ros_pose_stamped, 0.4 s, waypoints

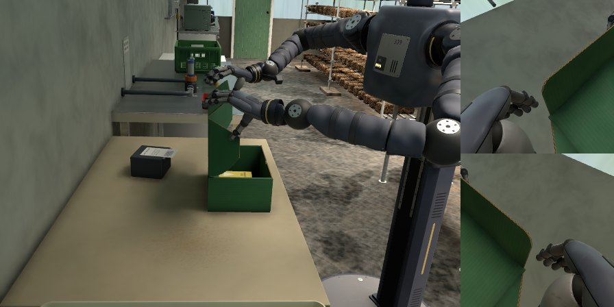R 557 -283 1090, 72 16 -67, 63 24 74, 92, tips 17 -7 124, 21 100 125, 4 100 125, -12 100 122, -28 99 105. L 641 29 1090, 54 -51 -67, -43 51 -74, 92, tips 17 7 125, 21 -100 126, 4 -100 125, -12 -101 121, -28 -101 104. Base. Camera 955 1044 1406, -30 -88 -36, -95 30 4
right_pose: {position: {x: 0.5569, y: -0.2826, z: 1.0898}, orientation: {x: 0.537, y: 0.740, z: 0.304, w: 0.268}}
right_gripper: {position: 0.0922}
right_thumb: {thumb_x: 0.0167, thumb_y: -0.0071, thumb_z: 0.1245}
right_index: {index_x: 0.0214, index_y: 0.1002, index_z: 0.1253}
right_middle: {middle_x: 0.0038, middle_y: 0.1000, middle_z: 0.1253}
right_ring: {ring_x: -0.0124, ring_y: 0.1005, ring_z: 0.1217}
right_little: {little_x: -0.0278, little_y: 0.0989, little_z: 0.1052}
left_pose: {position: {x: 0.6411, y: 0.0294, z: 1.0897}, orientation: {x: -0.329, y: 0.852, z: -0.366, w: 0.177}}
left_gripper: {position: 0.0920}
left_thumb: {thumb_x: 0.0166, thumb_y: 0.0068, thumb_z: 0.1245}
left_index: {index_x: 0.0209, index_y: -0.1000, index_z: 0.1256}
left_middle: {middle_x: 0.0038, middle_y: -0.1005, middle_z: 0.1254}
left_ring: {ring_x: -0.0121, ring_y: -0.1010, ring_z: 0.1215}
left_little: {little_x: -0.0280, little_y: -0.1008, little_z: 0.1043}
base: {forward: 0.0000, left: 0.0000, turn_left: 0.000}

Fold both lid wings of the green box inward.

right_pose: {position: {x: 0.5658, y: -0.2382, z: 1.0948}, orientation: {x: 0.463, y: 0.797, z: 0.347, w: 0.175}}
right_gripper: {position: 0.0899}
right_thumb: {thumb_x: 0.0197, thumb_y: -0.0045, thumb_z: 0.1254}
right_index: {index_x: 0.0213, index_y: 0.1002, index_z: 0.1252}
right_middle: {middle_x: 0.0038, middle_y: 0.1002, middle_z: 0.1253}
right_little: {little_x: -0.0280, little_y: 0.1008, little_z: 0.1047}
left_pose: {position: {x: 0.6226, y: -0.0119, z: 1.0947}, orientation: {x: -0.242, y: 0.889, z: -0.381, w: 0.076}}
left_gripper: {position: 0.0898}
left_thumb: {thumb_x: 0.0188, thumb_y: 0.0053, thumb_z: 0.1249}
left_middle: {middle_x: 0.0038, middle_y: -0.1001, middle_z: 0.1252}
left_ring: {ring_x: -0.0120, ring_y: -0.1003, ring_z: 0.1214}
left_little: {little_x: -0.0279, little_y: -0.1008, little_z: 0.1043}
base: {forward: 0.0000, left: 0.0000, turn_left: -0.001}
